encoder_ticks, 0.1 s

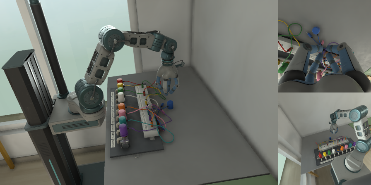R joints 62 -77 26 90 -2 67 133, 530 -31 151, -5 0 -100, -43 -90 2, 21, tips 0 -20 158, 20 0 157, 0 20 157, -20 0 157. Torso joints 581. Base. Camera 291 -1046 782, 7 85 -52, 98 -14 -10
2754,1167,2342,3069,2024,2809,3559,21,0,-20,158,20,0,157,0,20,157,-20,0,157,581,0,0,2048

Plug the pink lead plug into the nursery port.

2771,1142,2359,3069,2018,2801,3779,22,0,-20,158,21,0,157,0,20,158,-21,0,157,582,0,0,2048
